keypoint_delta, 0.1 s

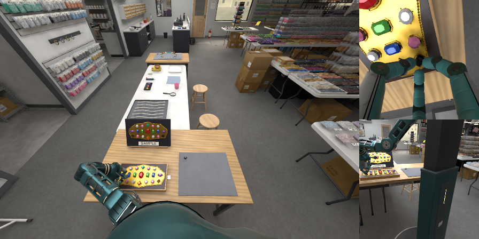R -365 772 258, 0 100 0, -76 0 -65, 14, tips 0 -15 152, 13 8 153, -13 7 153. Base. Head -19 45. Camera 833, 0 71 71, 100 0 0

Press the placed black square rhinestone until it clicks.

R500502500493499494507499506t500504500i495497500m505497500 B500500500
